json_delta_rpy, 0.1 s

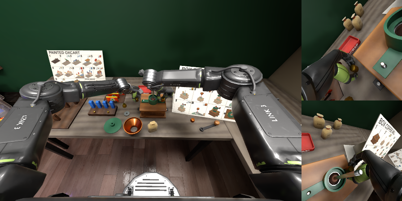R 545 -70 114, 0 0 -100, 61 -80 0, 21, tips 15 28 124, 24 63 125, 6 64 125, -10 41 66, -22 39 60. L 627 110 23, 0 0 -100, -94 34 0, 29, tips 15 -25 124, 24 -69 125, 7 -69 125, -10 -40 66, -21 -39 60. Base. Head 0 47. Camera 104 2 559, 69 0 -73, 0 -100 0

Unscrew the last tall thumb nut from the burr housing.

{"right": {"position": {"x": 0.5, "y": -0.3, "z": 0.1}, "rotation": {"roll": 0.0, "pitch": -0.1, "yaw": 8.6}, "grip": 0.18, "thumb": {"thumb_x": 0.4, "thumb_y": 5.6, "thumb_z": -1.0}, "middle": {"middle_x": 0.0, "middle_y": 1.4, "middle_z": -0.7}}, "left": {"grip": 0.30}}
